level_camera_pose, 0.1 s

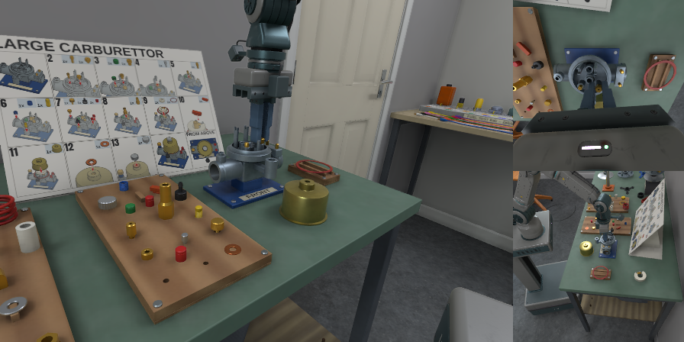R 17 143 564, 0 100 0, 69 0 72, 12. Camera 243, 3 36 93, 100 -7 0
R504536391500600500569500572012

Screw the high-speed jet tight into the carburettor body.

R505536391500600500591500541009
